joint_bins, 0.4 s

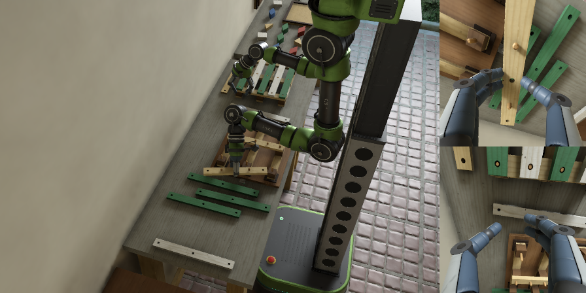R joints 13 -12 105 17 -56 153, 441 -278 956, -1 1 -100, -99 -15 1, 37, tips 0 -28 145, 12 27 147, -12 27 146. L joints -14 -15 107 -35 -111 -65, 335 216 957, 1 -1 -100, -31 95 -1, 25, tips 0 20 143, 12 -22 146, -12 -22 146. Torso joints 837. Base. Camera 60 1356 2231, 20 -68 -70, -96 -29 0

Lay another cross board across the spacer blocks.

160 175 76 139 128 110 77 128 128 128 128 128 128 128 128 128 76 127 124 131 131 135 21 128 128 128 128 128 128 128 128 128 128 128 128 128
